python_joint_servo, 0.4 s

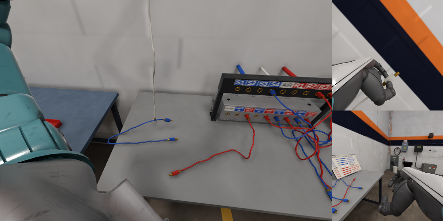R joints -36 42 38 134 20 -48 86, 395 -476 1065, 68 22 -70, 52 -81 25, 17, tips 17 24 106, 17 69 108, 6 43 74. L joints -5 104 60 107 60 -61 136, 465 432 1598, 91 -40 5, -40 -91 0, 4, tips 18 -34 106, 18 -60 108, 6 -45 62. Torso joints 387. Base. Head 42 42. Camera 105 56 1450, 55 50 -67, 67 -74 0
right.servo_j([-0.633, 0.740, 0.665, 2.339, 0.348, -0.836, 1.495])
right.gripper.move(0.017)
right.move_thumb(0.017, 0.024, 0.106)
right.move_index(0.017, 0.069, 0.108)
right.move_middle(0.006, 0.043, 0.074)
left.servo_j([-0.084, 1.821, 1.040, 1.871, 1.053, -1.059, 2.376])
left.gripper.move(0.004)
left.move_thumb(0.018, -0.034, 0.106)
left.move_index(0.018, -0.060, 0.108)
left.move_middle(0.006, -0.045, 0.062)
torso.move(0.387)
base.move(0.000, 0.000, 0.000)
head.move(0.735, 0.734)

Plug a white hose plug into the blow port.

right.move_thumb(0.016, 0.025, 0.107)
right.move_index(0.017, 0.070, 0.108)
left.servo_j([-0.084, 1.821, 1.041, 1.870, 1.054, -1.060, 2.375])
left.gripper.move(0.000)
left.move_thumb(0.021, -0.055, 0.093)
left.move_index(0.023, -0.038, 0.091)
left.move_middle(0.006, -0.045, 0.063)
